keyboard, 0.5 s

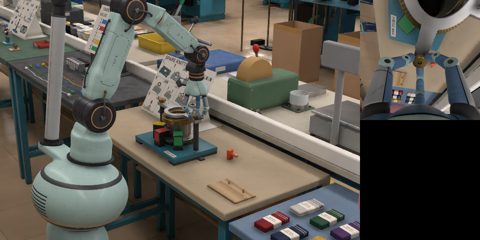R 61 758 2057, 0 100 0, 94 0 33, 23, tips 0 -20 146, 17 10 146, -17 10 146. Base. Camera 937, 0 35 94, 100 0 0

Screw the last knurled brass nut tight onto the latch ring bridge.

> e64 x15 middle -1 0 1
